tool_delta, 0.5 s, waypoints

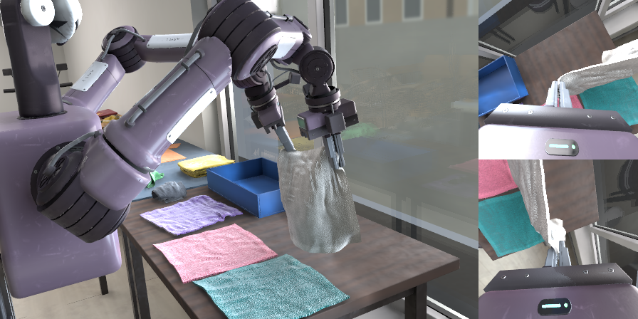R 183 270 974, 19 98 10, 95 -21 24, 3. L 98 266 1148, 40 89 21, -3 24 -97, 3. Base. Camera 544, -2 25 97, 100 8 0

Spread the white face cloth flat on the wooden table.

R501496504518492475497 L498500502498497496502 B500500500
